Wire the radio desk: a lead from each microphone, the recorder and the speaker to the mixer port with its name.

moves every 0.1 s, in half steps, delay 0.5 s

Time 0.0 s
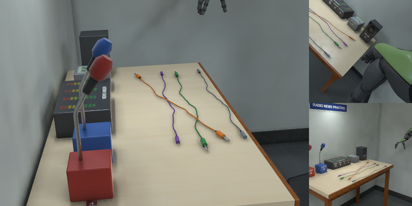C522 R561578725500600500406500465096t515488623i521606624m504606625r487607622e628474739

hold
Rm500498500
Ri498500500m500481499r500489501
Ri496500500m500456485r500458494
Ri495500500m502446462r502437467
Rm502461457r503452448
Ri498500500m502484471r502481459
Rr501497481
Rm500499494r500499493
Rt500501500i500499500m500500495r500500495
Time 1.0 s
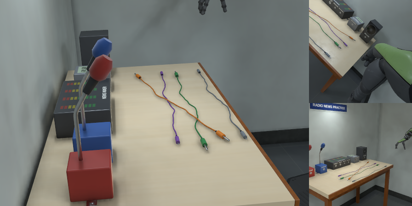C522 R561578725500600500406500465079t515488623i517606624m504559607r488560612e628474739

R492496493499500508500t500509501i500491501
R481492482496500521500t500514501i500488501
R480494470496500528500t500514499i500485495
R486504465499500528500t500512493i500486489
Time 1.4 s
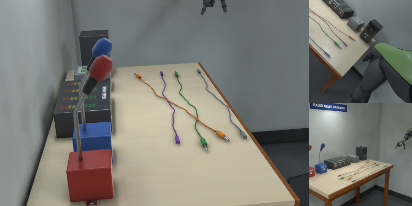C522 R561578725500600500406500465071t515488623i515605624m506543578r490540570e628474739

R491510462502498526500t500513485i500487484
R491512459503494523500t501510485i501490488
R490512455507494522500t501511489i501490494
R489514450512494521500t500507497i500501500
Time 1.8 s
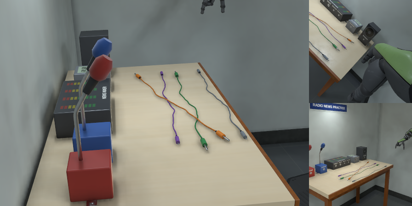C522 R558577722491600498407491465054t515499624i515594625m506543574r490540566e635480741

R489516440518494524500t500510497i501492497m500500499r500500498
R486518430526494523500t501502500i501495500m500500501r500500499
R483520422530494520500t501501500m500500501r500500501
R482520421534494514500r500500501
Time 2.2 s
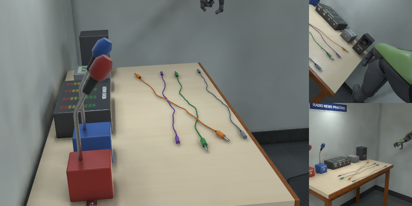C522 R555579713471596500412473462027t516517608i516574608m506543574r490540566e645496741

R480522419536496507500t500501499i501497499
R480520419538494501500t501513495i502487494m500500497r500500498
R482522421539492495500t500501500i499500500m500500499r501500500
R482522421539488488500t500498501i499505502r500500501
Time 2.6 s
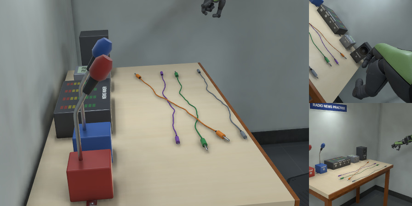C522 R552582702458590512417467454018t517523606i517569607m506543574r490540565e653517731

R486518430535486486500m500500502r500500501
R490512447527486486500
R495508471515490491500
R500504487506496495500
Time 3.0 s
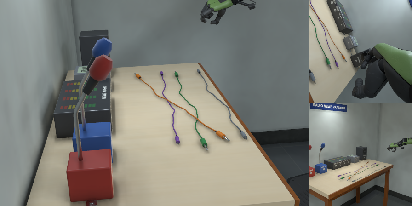C522 R547587684454581536421480442007t518530604i518561605m506543573r490540565e654538711

hold
hold
hold
B503500504
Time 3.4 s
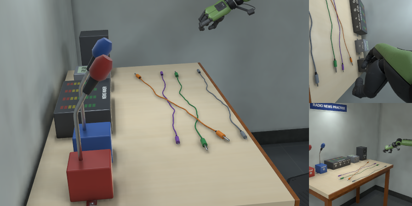C522 R544589673457577547425498434016t517525606i517568608m506543575r490540566e649546695

B512500515
B524501531
R492502496 B536502547
R488504491 B546502559
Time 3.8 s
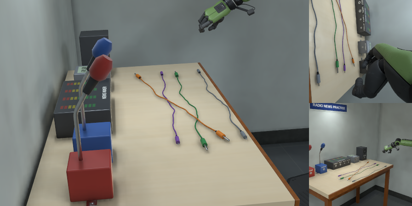C522 R545590672458577548425500433016t517525606i517568608m506543575r490540566e649546694

B553503566
B556504572
B557504574
R503498498 B555504569
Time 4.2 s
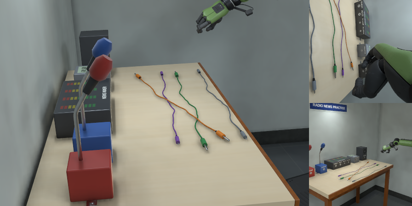C522 R534589657453577544431499427016t517525606i517568608m506543575r490540566e636546687

B551503563
B544502555
B535502544
R505498506 B523501531
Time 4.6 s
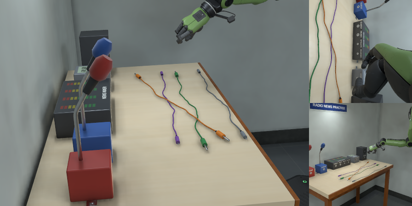C522 R510590612446577533448500415016t517525606i517568608m506543575r490540566e604546663

B511501513
R506496511 B504501497
R505496509 B505500486
B511500475
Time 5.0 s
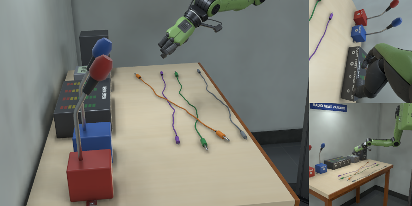C522 R498590576442577525461500408016t517525606i517569608m506543575r490540566e582546639

R498502497 B517500465
B522500454
R496502498 B526499443
B530499433
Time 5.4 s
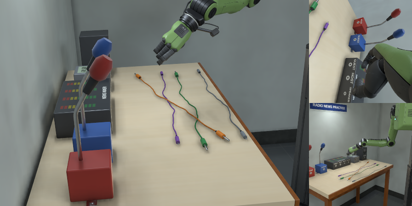C522 R497590569441577523464500407016t517525606i517569608m506543575r490540566e580546636

B533498427
R500500503 B535498422
B537497418
B538497416
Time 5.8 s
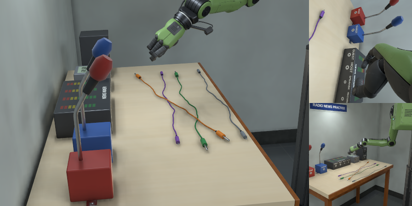C522 R487590582444577531452500412016t517525606i517569608m506543575r490540566e579546639

B539497416
B538497417
B537497420
B534497425
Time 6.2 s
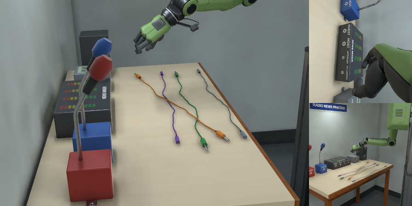C522 R477590609452577542434500425016t517525606i517569608m506543575r490540566e578546644

B532497432
B528498441
R500498500 B524498451
B519499460
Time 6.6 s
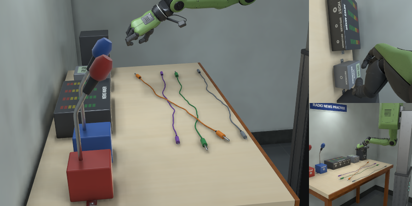C522 R473590635462577551420500440016t517525606i517569608m506543575r490540566e579546649

R502498499 B514499470
R502498499 B509499482
R500498497
hold
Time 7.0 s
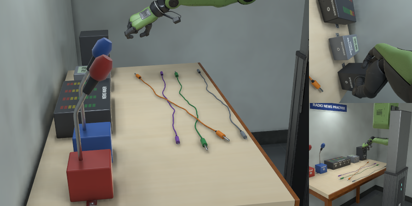C522 R474590660472577557410500456016t517525606i517569608m506543575r490540566e581546652

hold
hold
hold
hold
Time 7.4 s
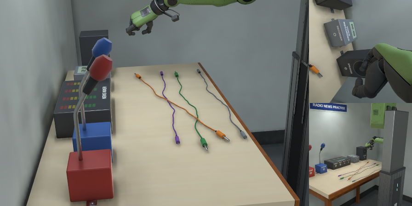C522 R475590669477577559407500464016t517525606i517569608m506543575r490540566e581546653

R500504500 B500500500
R500518500e500518500
R502534499e500536500
R502548499e500546500
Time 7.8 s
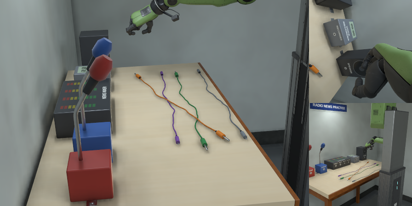C522 R475590669477577559407500463016t517525606i517569608m506543575r490540566e581546653

R500552500e500546497
R499550498e499544498
R499538498e500542500
R500522500e500534503
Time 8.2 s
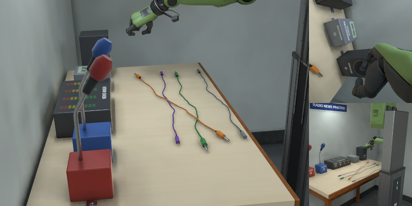C522 R475592669477577559407500463016t517525606i517569608m506543575r490540566e581550653

R500508500
hold
hold
hold
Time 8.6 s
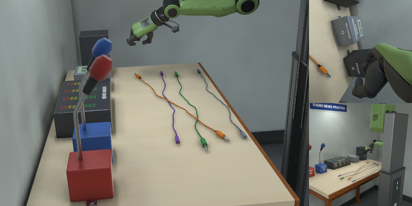C522 R475604669477577559407500463016t517525606i517569608m506543575r490540566e581559653

hold
R499526498
R499556496497498500500
R498582494496498498500
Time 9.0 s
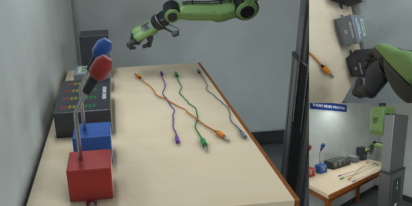C522 R475605669477577559407500463016t517525606i517569608m506543575r490540566e581561653

R495592491496498498500
R497586492496498498500
R498570494
R500552497
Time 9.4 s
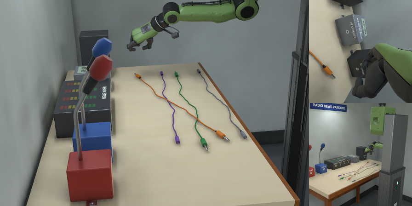C522 R475612669476578558407500462016t517525606i517569608m506543575r490540566e580562651

R502540499497500500500
R502532499
R500524497
R500516497
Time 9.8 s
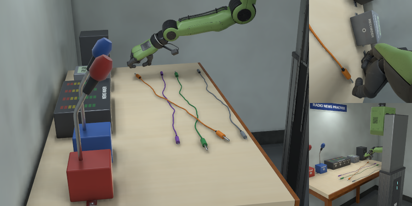C522 R474628667477580556408500461016t517525606i517569608m506543575r490540566e575564645

R500508500
R500504500
hold
hold
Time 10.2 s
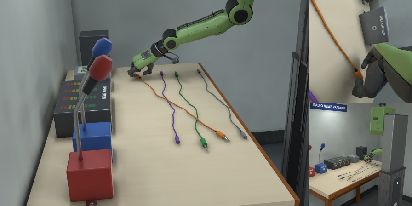C522 R474635667477580555408500461016t517525606i517569608m506543575r490540566e573564644

hold
hold
R500502500
R500504500
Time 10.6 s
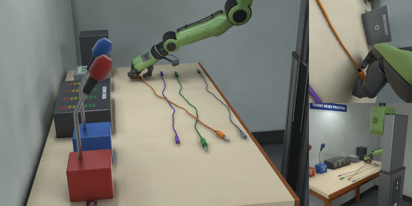C522 R474636667477580555408500461016t517525606i517569608m506543575r490540566e572564643

R500504500
R500504500
R500506500
hold
R502508499
R502510499
R500500500t500500501
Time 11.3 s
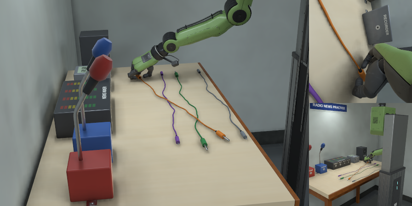C522 R474637667477580555408500461016t517525606i517568608m506543575r490540566e571564643

hold
hold
hold
hold
Ri499501501
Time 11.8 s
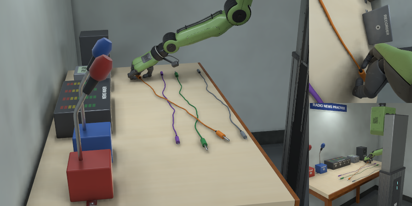C522 R474637667477580555408499461016t517525606i517568607m506543575r490540566e571564643

Rt501505500i500495501
hold
Ri501494500
Rt500502500i501494500
R503504500i501494500
Rt500502500i501494500
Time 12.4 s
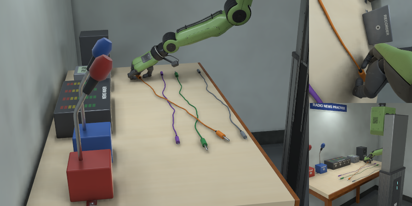C522 R474637667477580555408500461015t517525607i517568608m506543575r490540566e571564643

R503504500t500503500i501494500
Ri500497500
Rt501504497i501495497m500500498r500500499
Rt501510494i502490493m500500497r500500497
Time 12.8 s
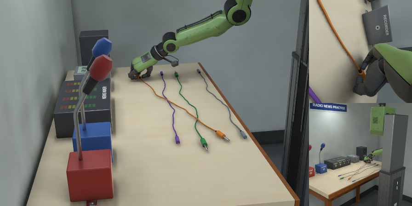C522 R474637667477580555408500461007t518531607i518562608m506543575r490540566e571564643

R503502500t502514492i503486491m500500497
R503496500t501513493m500500497r500500497
R500486500t501514493i503485492m500500497r500500497
R500470500t500509496i502489495m500500497r500500497
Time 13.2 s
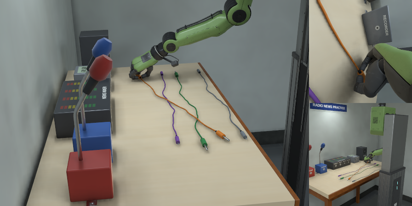C522 R474637667477580555408499461003t518532607i518558608m506543574r490540566e571564643

R501454494504498499500t500505497i502492496m500500497r500500497
R506440478513488490500m500500497r500501497
R510432457519480482500m500500497r500501497
R518440438525470473500m500500497
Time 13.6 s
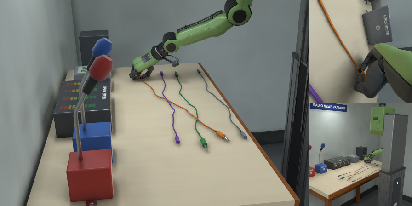C522 R474636667477580555408500461002t518533606i518558608m506543570r490540562e572564643

R521450426527464466500t500507497i501491495r500501498
R523458422525458463500t500508496i501489494m500501498
R521460423521456466500t501510495i502488493r500501499
R522462424519454465500t501511494i502487492m500501499r500501500
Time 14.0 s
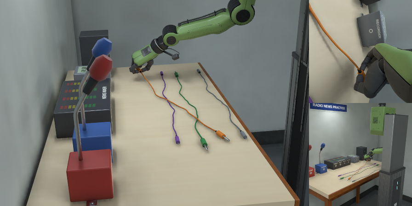C522 R475626664477578558410507457002t518533606i519558609m506543566r490541558e577565643

R522464430515454468500t501513493i500486490
R516472442509462475500t503513494
R509482460505474484500i498486490
R505492481503486490500t504510495i500487491
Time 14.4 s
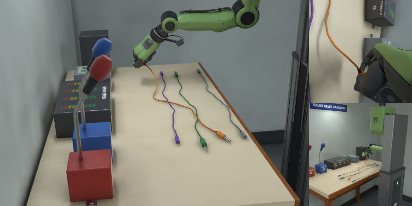C522 R480614647477571567433538436002t518534606i521558609m506544563r490542556e577567634

Rt503506497i500491494r500501499
R500500500500500500500t502505498i501492496
hold
hold
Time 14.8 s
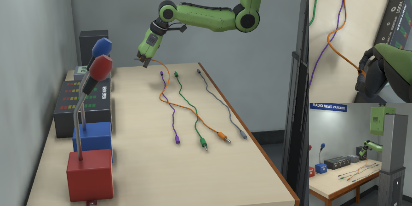C522 R483608636472570565459553426002t516534606i521558609m506545563r490543556e575568625

Rt500505497
hold
B500500502
B499500509
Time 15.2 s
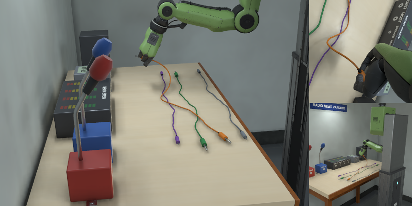C522 R484608635471570565464555424003t519533607i519558608m506545563r490544555e574568624

B497500523
R499500498 B495500538
B494500551
B493500561
